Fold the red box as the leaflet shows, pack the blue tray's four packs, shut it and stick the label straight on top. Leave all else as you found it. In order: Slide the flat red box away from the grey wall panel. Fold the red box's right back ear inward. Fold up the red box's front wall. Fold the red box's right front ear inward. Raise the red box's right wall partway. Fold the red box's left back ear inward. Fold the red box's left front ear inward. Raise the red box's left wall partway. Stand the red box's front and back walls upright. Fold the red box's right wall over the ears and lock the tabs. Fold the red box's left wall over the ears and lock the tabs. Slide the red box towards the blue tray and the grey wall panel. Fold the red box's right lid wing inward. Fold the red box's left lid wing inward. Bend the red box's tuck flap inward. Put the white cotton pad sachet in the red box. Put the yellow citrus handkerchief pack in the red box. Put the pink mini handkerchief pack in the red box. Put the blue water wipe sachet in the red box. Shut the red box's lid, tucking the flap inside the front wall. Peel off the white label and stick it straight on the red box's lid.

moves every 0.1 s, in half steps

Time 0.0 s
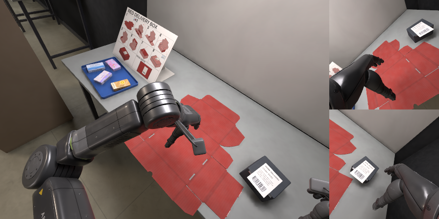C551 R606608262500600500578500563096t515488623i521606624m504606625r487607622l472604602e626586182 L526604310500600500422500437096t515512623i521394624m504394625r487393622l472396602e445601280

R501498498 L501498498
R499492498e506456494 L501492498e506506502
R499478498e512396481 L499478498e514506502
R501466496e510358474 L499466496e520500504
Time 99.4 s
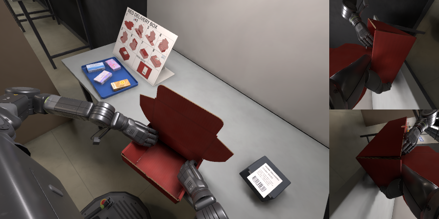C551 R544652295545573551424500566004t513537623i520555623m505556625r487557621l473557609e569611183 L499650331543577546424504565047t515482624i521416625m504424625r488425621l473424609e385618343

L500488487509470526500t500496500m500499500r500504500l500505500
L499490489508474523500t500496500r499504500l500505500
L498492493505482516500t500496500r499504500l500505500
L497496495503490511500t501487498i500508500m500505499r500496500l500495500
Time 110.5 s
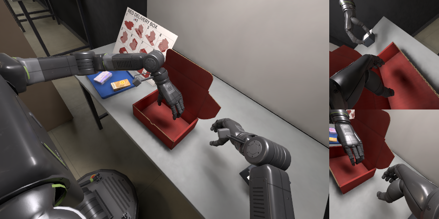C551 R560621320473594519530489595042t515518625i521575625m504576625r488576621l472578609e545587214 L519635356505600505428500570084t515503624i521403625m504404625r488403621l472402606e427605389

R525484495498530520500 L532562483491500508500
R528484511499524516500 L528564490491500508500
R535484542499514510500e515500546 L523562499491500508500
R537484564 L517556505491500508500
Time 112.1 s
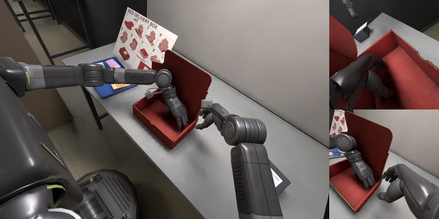C551 R546614332467592523544494589043t515518625i520576626m504576625r488576621l472578609e547586222 L527654354498600496429502570083t515503624i521403625m504406625r488403621l472402606e436612379

R446488534 Lm499494502e502496501
R460490534 Lm499493502
R476494524i501499500
R489496509i502500500 Lm499493501
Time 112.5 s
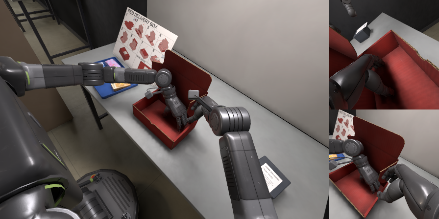C551 R539612337467592523544494590041t515518625i521573625m504576625r488576621l472578609e549586227 L526654354498600496429502570083t515502625i521403625m504405625r488403621l472402606e436611380

R493498488
R489502467i501502500 Lm498492501
R479508439 Lt500500499
R470512420
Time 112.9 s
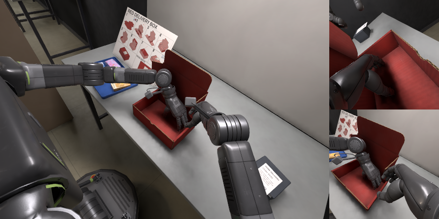C551 R536613329467592523544493590042t515518625i522575625m504576625r488576621l472578609e547585221 L526654354498600496429502570083t515502625i521403625m504405625r488403621l472402606e436611380

R469512424i500501500 Lm498491501
R475510444i499501500
R485506473 L498516501
hold
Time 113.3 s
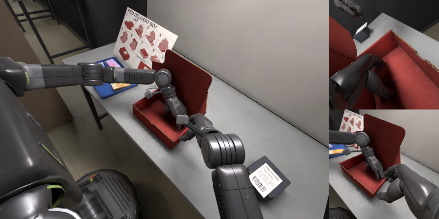C551 R531615320467592523544493590043t515518625i521575625m504576625r488576621l472578609e543584209 L526654354499600496429502570083t515502624i521403625m504405625r488403621l472402606e435611380

R500500500 Lm499491500
Lm499490500
R502500501
hold
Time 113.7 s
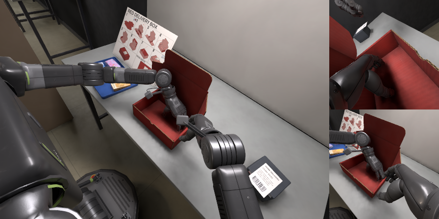C551 R531615319467592523544494590043t515518625i521576625m504576625r488576621l472578609e543583209 L526654354498600496429502570085t515503624i521403625m503401625r488403621l472402606e436611380

R501500502 Lm500493501
R503500505 Lm500495501
Lt499500501m500497501
Lm500499501
